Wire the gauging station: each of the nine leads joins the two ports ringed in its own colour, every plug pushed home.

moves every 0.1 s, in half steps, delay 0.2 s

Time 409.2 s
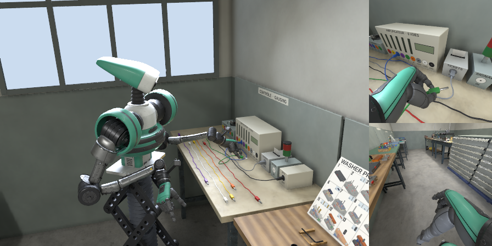C517 R483690537555580477462500407072t515488623i515606624m506543574r490540566l478539560e385668550 L571689680550581470448501415002t517466624i517444626m507455562r490457556l478458551e453666696

L492492589501460502500e504506489
L491492587501460502500t501477491e511506491
L491490587500460500500e515506493
L491492587500462500500e518506493
L492490589500462500500e524504495
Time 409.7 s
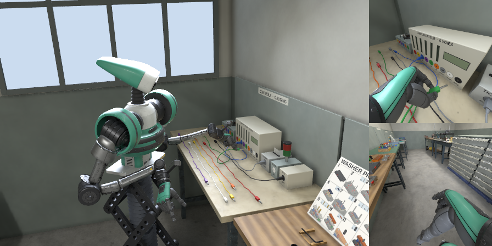C517 R483690537555580477462500407072t515488623i515606624m506543574r490540566l478539560e385668550 L569687704557581489480501402002t518466624i516443626m507455562r490457556l478458551e454668693

L495494589501460502500e530504495
L501504587501460502500e537504497
L516520579503466500500e547502496
L528538569502472499500e553500497
L536548545500482500500t500477491e548498498
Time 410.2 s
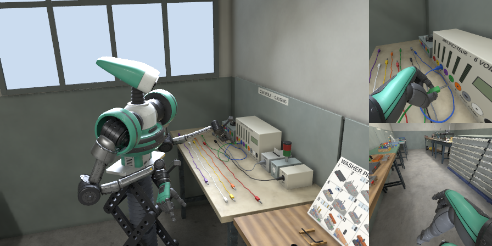C517 R483690537555580477462500407072t515488623i515606624m506543574r490540566l478539560e385667550 L570687728558581509514501401002t518466624i516443626m507455562r490457556l478458551e462669692

L538548525
L530538511
L521526503
L511514501
hold
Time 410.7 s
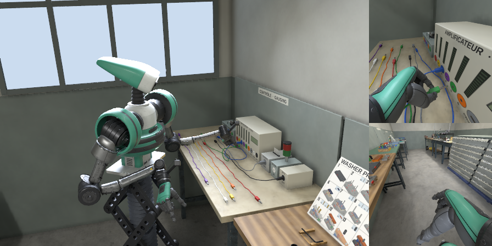C517 R483689537555580477462500407072t515488623i515606624m506543574r490540566l478539560e385667550 L578698735557581513521501402002t517466624i516443626m507455562r490457556l478458551e472668691

hold
hold
L502498499500506500500
L506498498500510500500
L510498499500508500500
L513498502
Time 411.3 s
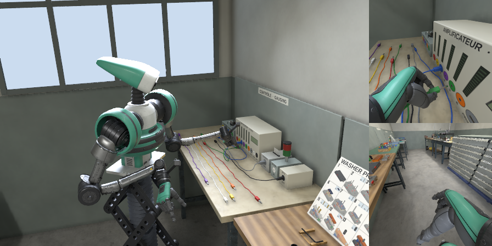C517 R483689537555580477462500407072t515488623i515606624m506543574r490540566l478539560e385668550 L578698735557581512519501402002t517466624i516443626m507455562r490457556l478458551e471668692

L513500502t499477491i504525488
L511500501
L510500502
L510498502
L507498502t505477491
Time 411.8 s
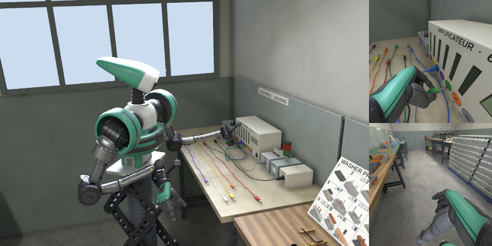C517 R483689537555580477462500407072t515488623i515606624m506543574r490540566l478539560e385667550 L581698735557581511517501401002t514466624i517443626m507455562r490457556l478458551e474667692

hold
hold
L496500498
L490500498t508481493i503521490
L487500498t507484495i502519492
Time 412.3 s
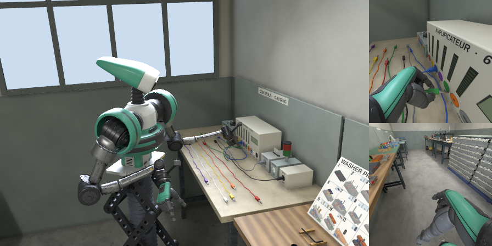C517 R483689537555580477462500407072t515488623i515606624m506543574r490540566l478539560e385667550 L582698735557581511516501401001t511465623i517443626m507455562r490457556l478458551e475667692

L487498498t506485495i502517493
L492500499t503486496i503515495
Lt501487496i502513495
hold
Lt501488496i502513495
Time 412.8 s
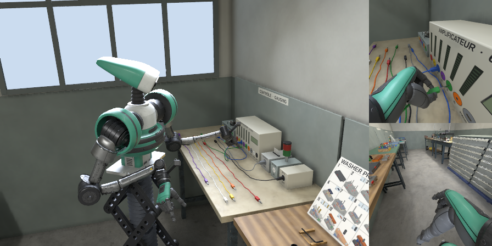C517 R483689537555580477462500407072t515488623i515606624m506543574r490540566l478539560e385668550 L580698735557581511517501401003t517467624i516443626m507455562r490457556l478458551e472668692

Lt501485495i503515494m500500501
Lt502477491i504522490l500500501
Lt502476491i505524489
Lt502475490i504525488
Ll501500500
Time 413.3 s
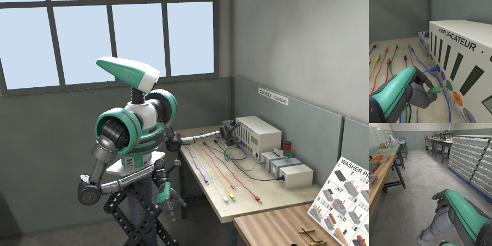C517 R483689537555580477462500407072t515488623i515606624m506543574r490540566l478539560e385667550 L580698735557581511517501401002t516467624i517444625m507455563r490457556l478458551e472668692

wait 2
L500498500500498500500
L500498500501496502500
L502500499
L503500500500498500500
L506500500
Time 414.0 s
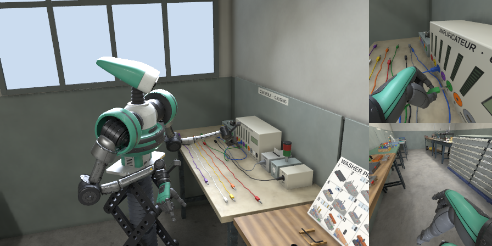C517 R483689537555580477462500407072t515488623i515606624m506543574r490540566l478539560e385667550 L580698735557582512518502402002t516466624i516444625m507455563r490457556l478458551e473668691

L510500502
L510500502
L510498502
L507498502
hold
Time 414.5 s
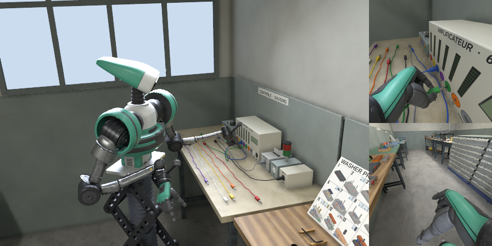C517 R483689537555580477462500407072t515488623i515606624m506543574r490540566l478539560e385667550 L582698735557582512519501402002t516466624i516444625m507455563r490457556l478458551e475667691

hold
hold
L504500502
L511500504
L515500505
L514498504
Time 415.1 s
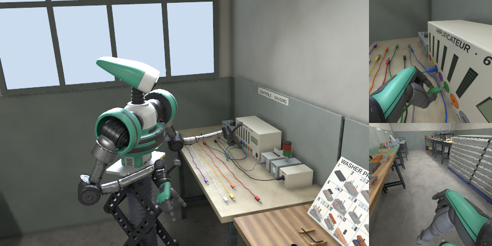C517 R483689537555580477462500407072t515488623i515606624m506543574r490540566l478539560e385667550 L583698736557582512519502402002t516466624i516444625m507455563r490457556l478458551e477667691

L511500501
hold
hold
hold
L506500498497496500500
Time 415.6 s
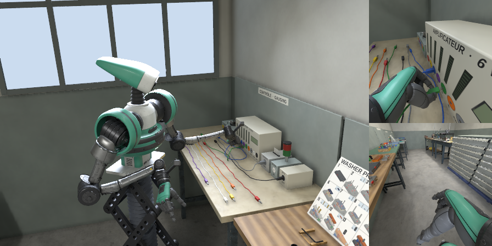C517 R483689537555580477462500407072t515488623i515606624m506543574r490540566l478539560e385667550 L585698737557582512519502402002t515466624i516444625m507455563r490457556l478458551e479666691

L510500496494492500500t504464482i508535479
L516500497490488498500t506456474i510542470e526494496
L519500497490488498500i510543470
L517500498493492498500i511544469
Lt508459476i511547468
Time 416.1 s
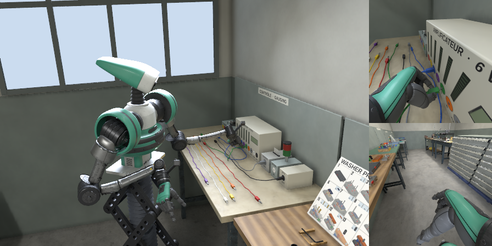C517 R482689537555580477462500407072t515488623i515606624m506543574r490540566l478539560e385668550 L586698736556582512525497403001t514464623i516443625m507455563r490457556l478458551e483666690

Lt509461477i512548467
hold
L511502501499500498500
L516500500496496498500
L520500499495492497500
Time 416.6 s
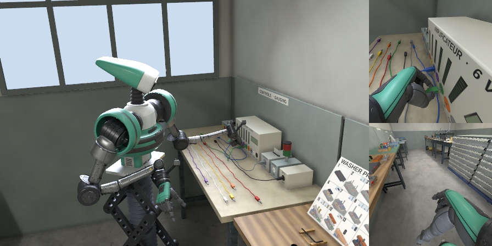C517 R482689537556580477462500407072t515488623i515606624m506543574r490540566l478539560e385668550 L587698736556582512528495404000t513462622i515440626m507455563r490457556l478458551e484666690

L519500497
Lt509463478i512550465m500500499
L509500498
hold
hold
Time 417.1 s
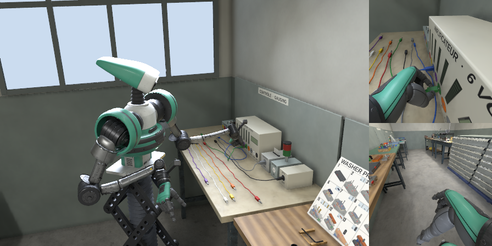C517 R483689537555580477462500407072t515488623i515606624m506543574r490540566l478539560e385668550 L589698736556582513532492406000t513460622i515439626m507455563r490457556l478458551e487665689

L511500498497500500500
L517500498497498500500
hold
L511498498499500498500t509465479i513551464
hold
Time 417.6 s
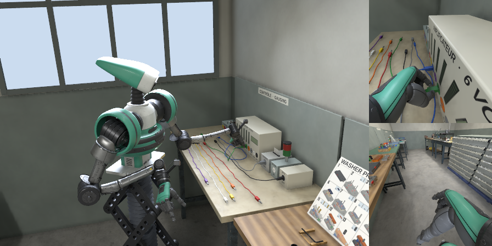C517 R482689537555580477462500407072t515488623i515606624m506543574r490540566l478539560e385668550 L590698736556582513534492406000t513460622i515438626m507455562r490457556l478458551e488665688

hold
L511500498
L514500498
L514498498
Lt509467480i513552464
hold
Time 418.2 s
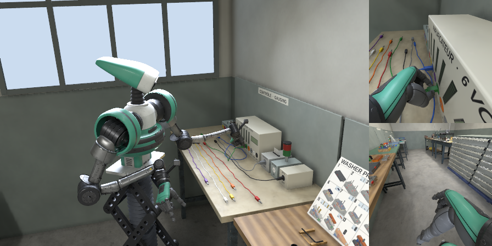C517 R482689537556580477462500407072t515488623i515606624m506543574r490540566l478539560e385668550 L590698736556582512534491406000t513459622i515437626m507455562r490457556l478458551e489664688

hold
L510500502t505482492i506531487
L507500502t500501500i500501500
L504500502i500499500
L501500502t501500500i500498500
L495502504t501501500i500499500
L490500504t501502500i500498500
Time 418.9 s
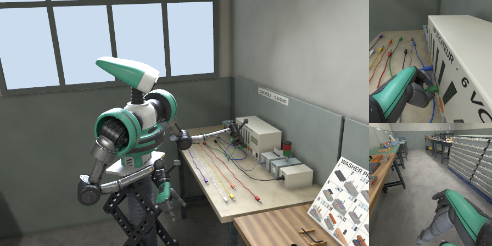C517 R483689537555580477462500407072t515488623i515606624m506543574r490540566l478539560e385668551 L590698736556582512533491406001t512461622i515435626m507455562r490457556l478458551e489664688

L482488500t501510501i500495499m500501504r500500503l500502502
L472476495t502512501i500498499r500501504l500501503
L455462491t502510502m500501508r500502507l501502505
L439452484500504500500t501504501m500501507l500501504
L430450471502514499500t500500501r500500503l500500503e424516510
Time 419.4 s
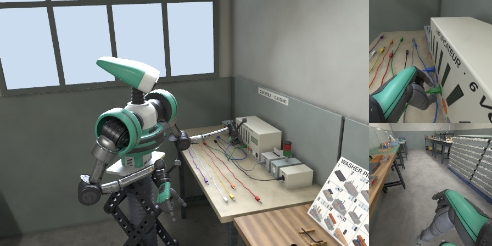C517 R483689537555580477462500407072t515488623i515606624m506543574r490540566l478539560e385668550 L586695736556582512533491406013t514472623i515432625m507456566r490458559l478459554e483666689

L431454457502526499500m500500503r500500502l500500502e413512512
L451468434502534499500i500501500m500500502r500500502e422510504
L474484414502538499500l500500501e438506495
L493498403502538499500r500500502l500500501e452504494
L500504402502538499500m499499501e462502496
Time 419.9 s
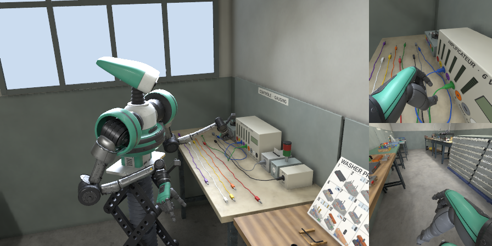C517 R483689537555580477462500407072t515488623i515606624m506543574r490540566l478539560e385668551 L571684724559581502515491401014t515474625i515432625m507457573r490459565l478460558e464670690

L504508401502538499500e469502498
L504508401502540499500l501501501e475500498
L506506403502540499500e480498501
L507504401502538499500e485496505
L507506401502538499500
